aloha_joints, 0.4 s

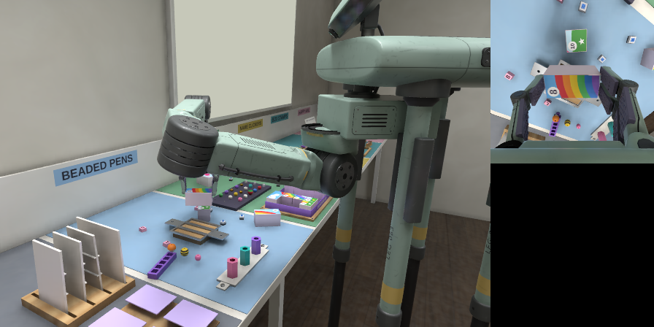R joints -30 104 76 124 71 94 -1, 538 -217 121, 0 0 -100, -100 10 0, 78. Torso joints 618. Base. Camera 505 747 460, -11 -96 -26, -99 11 1
[-0.517, 1.813, 1.322, 2.160, 1.235, 1.640, -0.015, 0.65, 0.618, 0.000, 0.000, 0.000]

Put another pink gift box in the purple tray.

[-0.318, 1.825, 1.292, 2.263, 1.200, 1.620, -0.191, 0.63, 0.619, 0.000, 0.000, 0.000]
